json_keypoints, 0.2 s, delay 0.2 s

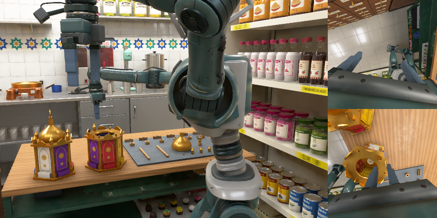R 576 -382 232, -1 0 -100, 47 -88 0, 26. L 304 359 484, 0 0 -100, 0 -100 0, 110. Base. Camera 36 978 538, 15 -97 -19, -99 -15 -1
{"right": {"points": [576.7, -382.0, 352.0, 564.9, -362.1, 232.1, 586.6, -402.4, 232.0]}, "left": {"points": [304.3, 359.1, 604.3, 304.5, 294.1, 484.3, 304.4, 424.1, 484.4]}, "base": [0.0, 0.0, 0.000]}

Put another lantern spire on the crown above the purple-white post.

{"right": {"points": [577.4, -381.9, 351.5, 565.5, -362.0, 231.5, 587.2, -402.2, 231.4]}, "left": {"points": [305.2, 359.3, 604.0, 305.3, 294.3, 484.0, 305.2, 424.3, 484.0]}, "base": [31.8, 50.6, -0.131]}
